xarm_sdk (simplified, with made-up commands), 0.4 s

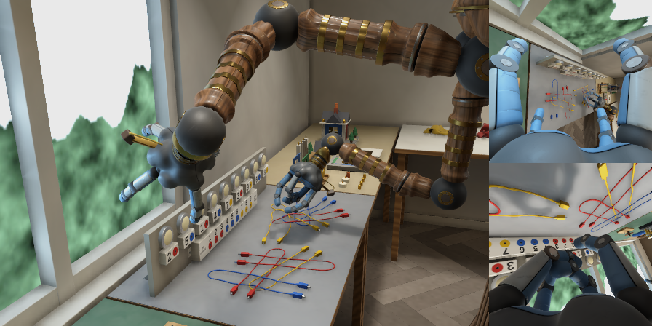R 641 -164 134, 48 54 -69, 11 75 66, 0, tips 0 17 153, 22 0 179, 0 -23 112, -22 0 179. L 705 455 439, 61 -61 -51, 56 -13 82, 195, tips 0 110 179, 110 0 179, 0 -110 179, -110 0 179. Base. Camera 186 1275 747, 37 -88 -29, -93 -38 -3
right.set_servo_cartesian([641.2, -163.7, 134.4, 136.6, 17.3, 155.6])
right.set_gripper_position(0)
right.move_thumb(0.0, 17.0, 153.3)
right.move_index(22.5, 0.0, 178.6)
right.move_middle(0.0, -23.2, 111.9)
right.move_ring(-22.4, 0.0, 178.6)
left.set_servo_cartesian([704.5, 454.5, 438.8, 121.9, 15.2, 54.3])
left.set_gripper_position(850)
left.move_thumb(0.0, 109.7, 178.8)
left.move_index(109.8, 0.0, 178.8)
left.move_middle(0.0, -109.8, 178.8)
left.move_ring(-109.8, 0.0, 178.8)
base.move(0.0, 0.0, 0.0)

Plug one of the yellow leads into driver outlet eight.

right.set_servo_cartesian([683.5, -145.7, 88.7, 138.7, 5.8, 176.9])
right.move_thumb(0.0, 23.1, 146.0)
right.move_index(22.4, 0.0, 178.9)
right.move_middle(0.0, -26.2, 113.7)
right.move_ring(-22.4, 0.0, 178.9)
left.set_servo_cartesian([704.2, 454.6, 438.7, 121.9, 15.3, 54.2])
base.move(-0.2, 0.2, 0.0)
